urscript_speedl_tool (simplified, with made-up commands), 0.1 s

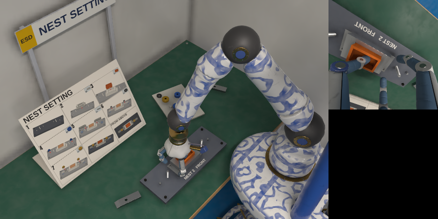R 42 1156 763, 0 100 3, -68 2 -73, 68, tips 0 -42 145, 37 21 147, -37 21 147. Base. Camera 1214, 0 75 66, 100 0 0

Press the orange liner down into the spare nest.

speedl(in_tool([0.001, 0.000, 0.030, 0.00, 0.00, 0.00]), a=5)
rq_move(130)
set_thumb([0.000, -0.010, 0.010])
set_index([0.000, 0.000, 0.000])
set_middle([0.000, 0.000, 0.000])
set_base([0.000, 0.000, 0.00])
